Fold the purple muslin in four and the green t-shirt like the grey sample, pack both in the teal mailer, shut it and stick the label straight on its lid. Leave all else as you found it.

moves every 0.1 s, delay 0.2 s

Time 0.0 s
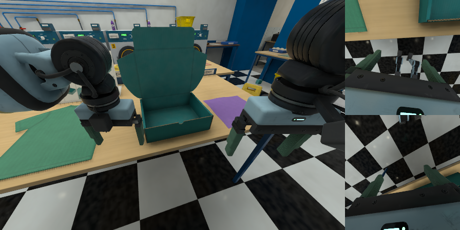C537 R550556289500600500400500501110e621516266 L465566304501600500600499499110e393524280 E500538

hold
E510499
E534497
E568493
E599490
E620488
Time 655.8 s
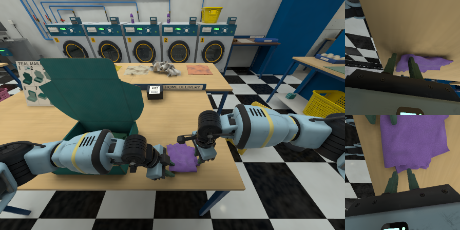C541 R532621312500600500476500597025e604554290 L502625302554584505501493600033e397573285 E500542

hold
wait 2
L500501500500500500494
hold
hold
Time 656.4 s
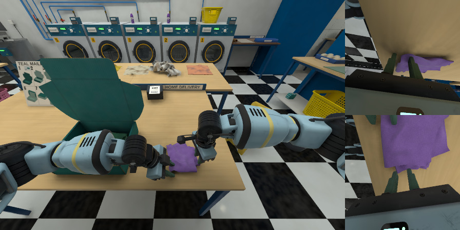C541 R532621312500600500476500597025e604554290 L502625302554584505501493600030e397573285 E500542

hold
L500500501499500500495
hold
L500501501500500500500
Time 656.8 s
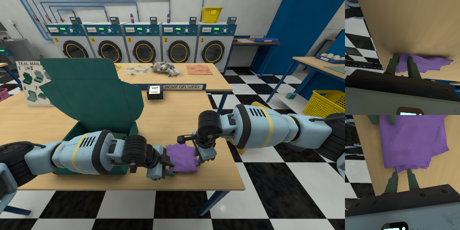C541 R532621312500600500476500597025e604554290 L502625302554584505501493600022e397573285 E500542

hold
L500500500500500500494
L500500501
hold
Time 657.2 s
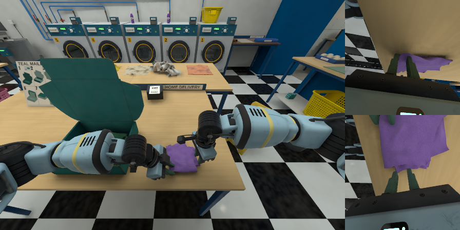C541 R532621312500600500476500597025e604554290 L502625303555584505501493600017e397573285 E500542

hold
L501501500500500500495
hold
L500501501
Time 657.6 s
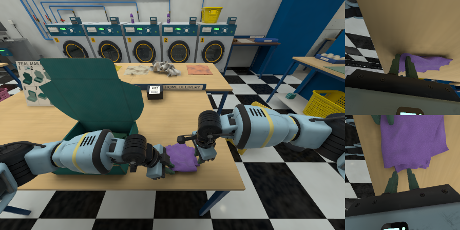C541 R532621312500600500476500597025e604554290 L502625303555584505501493600011e397573285 E500542

L500501501500500500497
L500501501500500500497
L500501500500500500495
hold
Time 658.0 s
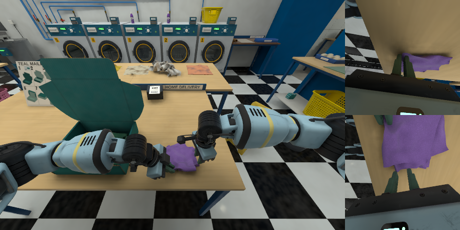C541 R532621312500600500476500597025e604554290 L502625303555584505501493600007e397573285 E500542

hold
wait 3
R500503500
R500507500
R500511500 L500501500
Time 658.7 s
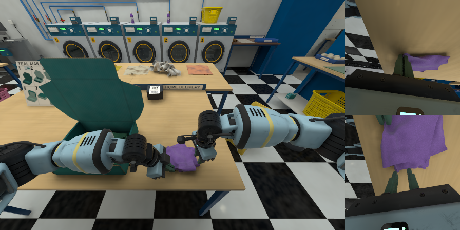C541 R532621312500600500476500597025e604554290 L502625303555583505501493600002e397573285 E500542

R499513500500499500500
R499511500
R500508500e497500501
R500505500
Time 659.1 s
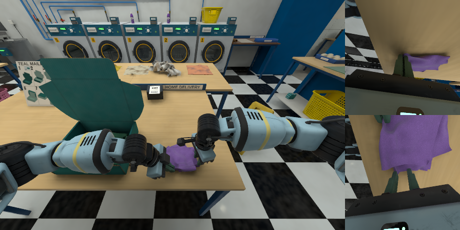C541 R532625312500600500475500597025e604557290 L502625303555583505501493600002e397573285 E500542

hold
hold
hold
hold
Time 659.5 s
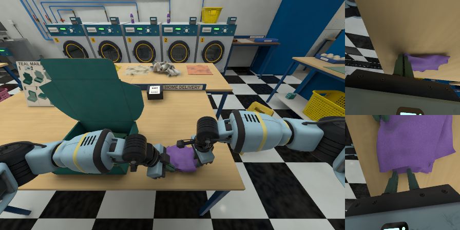C541 R532627312500600500475500597025e603557290 L502625303555583505501493600002e398573285 E500542

R500501500
R500503500
hold
R500504499
hold
R500503499
hold
R500503500499500500496
hold
R500502499
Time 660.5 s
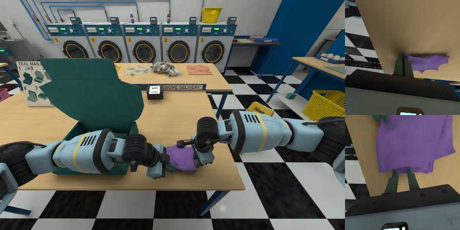C541 R532627312500600500475500597025e603557290 L502625303555583505501493600002e397573285 E500542

hold
R501503499500500499496
hold
hold
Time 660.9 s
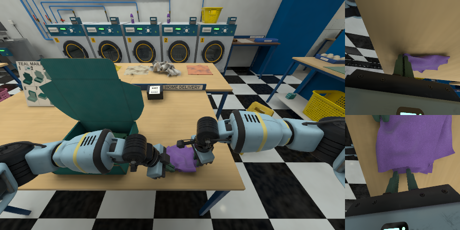C541 R531627312500600500475500597018e603557290 L502625303555583505501493600002e397573285 E500542

R500503499499500500500
R500503499499500500495
hold
hold
hold
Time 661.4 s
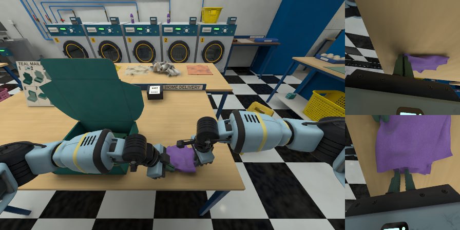C541 R531627312500600500475500597013e603557290 L502625303555583505501493600002e397573285 E500542

R501503499499500500496
hold
hold
hold
R501502500500500499497
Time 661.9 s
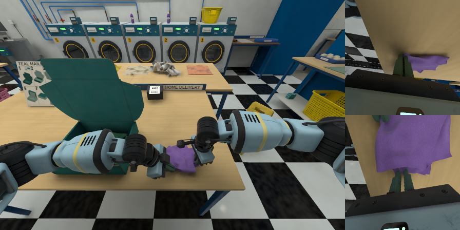C541 R531627312499600500475500597009e603557290 L502625303555583505501493600002e398573285 E500542

R501503500
R500503500500499499505
hold
R501503500499500500495
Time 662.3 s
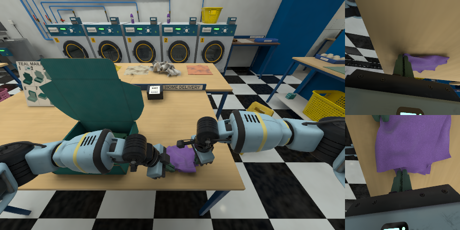C541 R532627312500600500475500597003e603557290 L502625303555583505501493600002e397573285 E500542

hold
hold
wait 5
R501502497501502500500
R501502493501503500500
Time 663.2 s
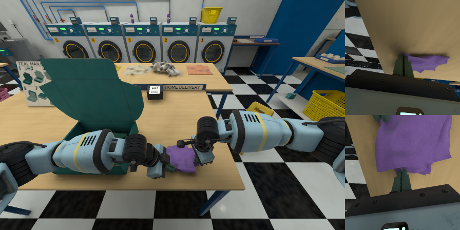C541 R532627312499600500475500597001e603557290 L502625303555583505501493600002e397573285 E500542

R501501491501503500500 L500500500
R501501491501504500500 L500500500501500501500
R501500492502504500500
R501499491502504500500 L500499500501500500500
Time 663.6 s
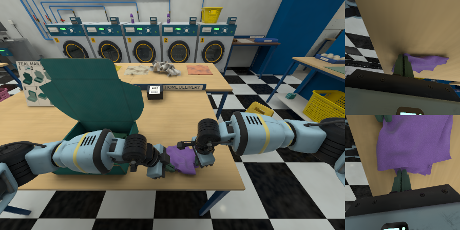C541 R532627310499600501478499597001e604558289 L502625303555584505501493600002e397573285 E500542

R501498491502505500500 L500498500
R501496492502506501500 L500497500501500500500
R501495492503507501500 L500496500501500500500
R501495493503507501500 L500496501501500500500
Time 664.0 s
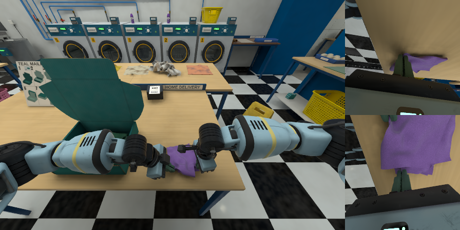C541 R532627306499600505484495599001e606558289 L502625303554584506501492600002e397573285 E500542

R501494496503507501500 L500495501501500500500
R501493498503506501500 L500494501502500500500
R501491501503504500500 L500491502503500500500
R500488502503502500500 L500489503503500501500
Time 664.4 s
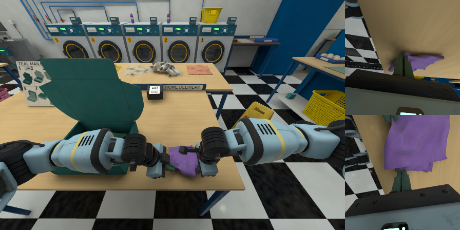C541 R532624303498599510496490599001e608557287 L502623303554584508501490600002e397572285 E500542

R500486504503501501500 L500486505502500501500
R501485505502501501500 L501484506502500501500
R501484506502502501500 L500483507503500501500
R500484506503502501500 L500483508503500500500
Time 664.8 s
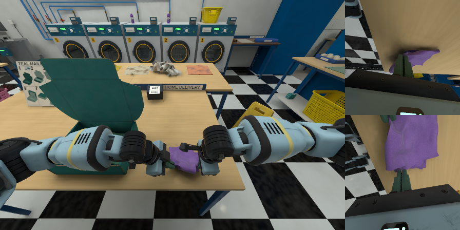C541 R533619304498599514499486599001e609555287 L502617305554584511501486599002e398569287 E500542

R500485507 L500484508502500500500
R500486508 L500486508
R500486508e500489501 L500487509500500501500
R500487508 L500487509
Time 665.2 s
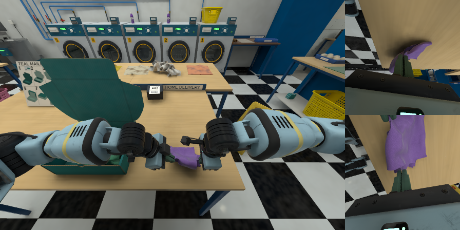C541 R533613307497598517501483598001e610552287 L502611308553584514501483598002e398566288 E500542

R499488509500499501500 L500487509
R500490509 L500490509
R500490509 L501490509
R500490508 L500491509500499501500
